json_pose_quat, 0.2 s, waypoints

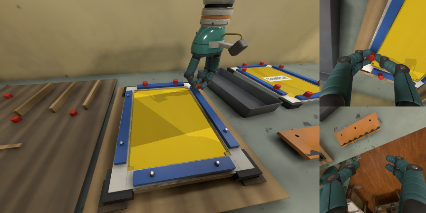R 334 -428 203, 0 0 -100, 1 -100 0, 60, tips 0 -39 145, 12 38 146, -12 38 146. L 506 -41 78, 1 -1 -100, -64 77 -1, 6, tips 0 12 144, 12 -10 145, -12 -11 146. Base. Head 12 41. Camera 190 17 246, 74 15 -66, 20 -98 0
{"right": {"position": [0.334, -0.428, 0.203], "rotation": [0.001, 1.000, 0.003, -0.001], "gripper": 0.060, "thumb": [0.000, -0.039, 0.145], "index": [0.012, 0.038, 0.146], "middle": [-0.012, 0.038, 0.146]}, "left": {"position": [0.506, -0.041, 0.078], "rotation": [0.004, -0.341, 0.940, -0.005], "gripper": 0.006, "thumb": [0.000, 0.012, 0.144], "index": [0.012, -0.010, 0.145], "middle": [-0.012, -0.011, 0.146]}, "base": [0.000, 0.000, 0.000], "head": [0.201, 0.722]}

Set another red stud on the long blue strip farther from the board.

{"right": {"index": [0.012, 0.038, 0.147], "middle": [-0.012, 0.038, 0.147]}, "left": {"position": [0.505, -0.041, 0.074], "rotation": [-0.001, -0.341, 0.940, -0.009], "gripper": 0.000, "thumb": [0.000, -0.002, 0.138], "index": [0.012, 0.000, 0.141], "middle": [-0.012, 0.003, 0.139]}, "head": [0.201, 0.721]}
